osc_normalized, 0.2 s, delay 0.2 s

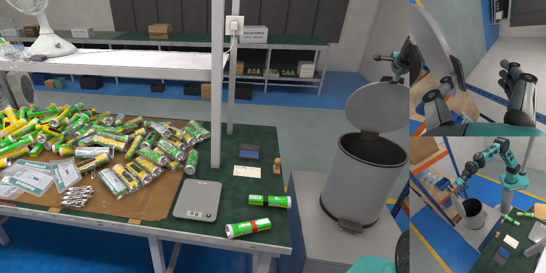R 410 -608 638, 43 -74 -52, 27 -45 85, 73, tips 0 -45 122, 19 43 123, 0 44 123, -19 43 123. Camera 49 505 921, 70 -48 -52, -57 -82 -1

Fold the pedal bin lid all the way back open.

[0.057, -0.102, 0.005, -0.011, -0.001, -0.001, -0.37, 0.000, 0.000, 0.000, 0.000, 0.000, 0.000, 0.000, 0.000, 0.000, 0.000, 0.000, 0.000]
